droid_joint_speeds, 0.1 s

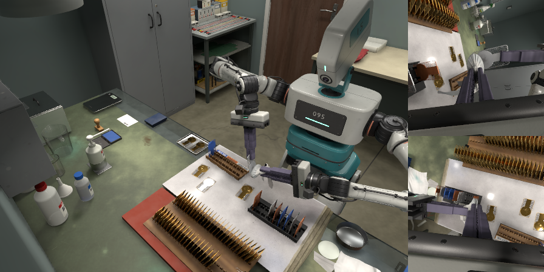R joints 124 36 -97 96 117 -82 55, 473 -95 267, 18 25 -95, 12 -96 -23, 1. L joints 76 48 -81 113 129 -26 35, 447 -48 199, 12 -96 -26, -5 -26 96, 10. Torso joints 251. Base. Camera 1140 313 942, -57 -55 -60, -68 73 -3

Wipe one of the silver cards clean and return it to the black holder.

[0.01, 0.00, 0.00, 0.01, 0.00, 0.00, 0.01, 1.00, -0.13, -0.12, 0.19, -0.34, 0.10, -0.17, -0.21, 1.00, 0.000, 0.000, 0.000, 0.00]
